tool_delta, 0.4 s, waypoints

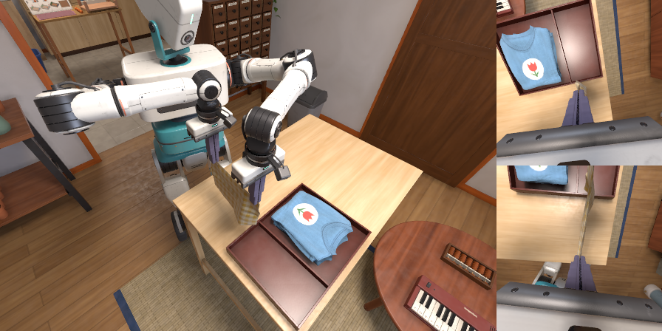R -111 531 547, -3 100 3, -78 -1 -63, 2. L 23 530 384, -3 100 2, -78 -1 -62, 2. Base. Camera 1504, 0 72 70, 100 -1 0

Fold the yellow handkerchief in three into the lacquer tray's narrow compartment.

R543500494498506497501 L543495494498507498498 B500500500
